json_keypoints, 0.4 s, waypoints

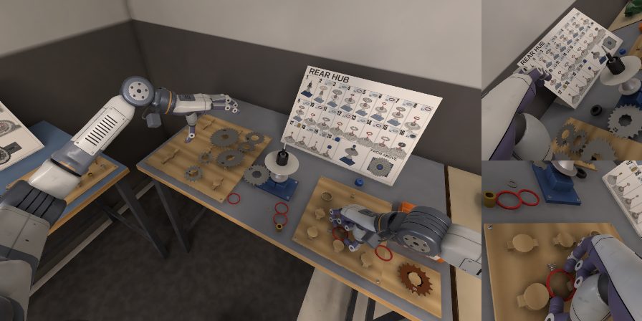R 475 -186 5, -9 14 -99, 85 52 0, 22, tips 17 21 107, 17 72 108, 6 44 64, -10 41 58, -21 41 52. L 625 214 197, 22 -35 -91, -49 77 -41, 96, tips 15 36 106, 21 -130 107, 4 -130 108, -13 -131 104, -30 -124 85. Base. Head 13 45. Camera 129 19 596, 68 16 -71, 23 -97 0
{"right": {"points": [485.7, -203.4, 123.2, 457.4, -197.2, 4.8, 493.4, -175.0, 4.9], "thumb": [16.8, 20.8, 106.5], "index": [16.6, 72.0, 107.5], "middle": [6.0, 44.2, 64.1], "ring": [-9.6, 40.7, 57.8], "little": [-21.2, 40.9, 52.4]}, "left": {"points": [598.8, 255.2, 306.1, 596.9, 258.2, 172.9, 653.8, 169.1, 220.6], "thumb": [14.8, 35.8, 106.1], "index": [21.1, -130.0, 107.3], "middle": [4.2, -130.3, 108.1], "ring": [-12.7, -131.0, 104.5], "little": [-30.4, -124.1, 84.5]}, "base": [0.0, 0.0, 0.000], "head": [0.229, 0.792]}

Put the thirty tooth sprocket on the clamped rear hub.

{"right": {"points": [487.0, -204.2, 144.5, 465.0, -194.1, 26.2, 488.1, -179.8, 26.3], "thumb": [16.8, 27.3, 104.8], "index": [17.8, 64.6, 105.1], "middle": [6.0, 44.9, 62.9], "ring": [-10.7, 41.9, 56.1], "little": [-21.5, 41.5, 51.5]}, "left": {"points": [598.9, 255.1, 306.1, 597.1, 258.1, 172.9, 653.9, 168.9, 220.6], "thumb": [14.2, 35.7, 106.7], "index": [21.1, -129.9, 107.3], "middle": [3.8, -130.4, 108.5], "ring": [-12.9, -131.1, 104.3], "little": [-30.4, -125.0, 83.2]}, "base": [-0.1, 0.0, 0.000]}
